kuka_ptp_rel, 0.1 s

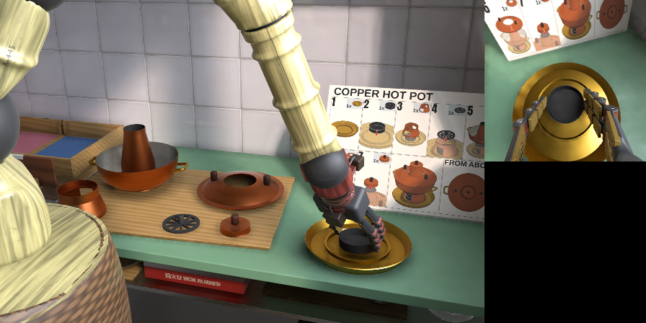R joints 53 29 45 82 112 23 37, 516 -484 817, 58 -18 -79, -30 -95 0, 78. Torso joints 257. Camera -525 -562 1419, 88 28 -39, 29 -96 -3

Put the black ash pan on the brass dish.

PTP_REL {A1 0.01, A2 -0.02, A3 0.24, A4 -0.11, A5 0.22, A6 0.05, A7 -0.25}
GRIP(70.0)
